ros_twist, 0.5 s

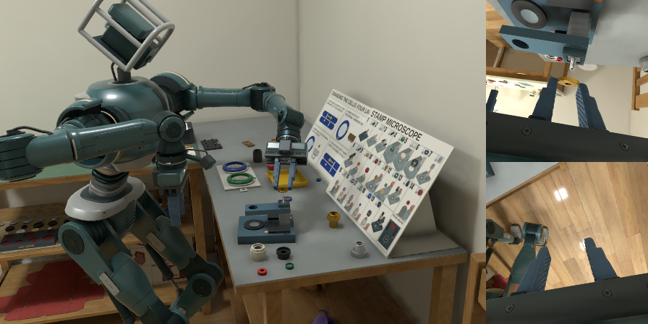R 342 -321 149, 0 -1 -100, 31 -95 1, 47. L 520 -67 137, 8 -76 -64, 99 11 -1, 27. Base. Camera 841 -1179 616, -34 88 -33, 94 34 -5

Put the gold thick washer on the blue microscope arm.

right_twist: {linear: {x: 0.000, y: 0.000, z: 0.000}, angular: {x: 0.00, y: 0.00, z: 0.00}}
right_gripper: {position: 0.047}
left_twist: {linear: {x: 0.004, y: -0.001, z: -0.015}, angular: {x: 0.00, y: -0.02, z: 0.02}}
left_gripper: {position: 0.023}
cmd_vel: {linear: {x: 0.000, y: 0.000}, angular: {z: 0.000}}
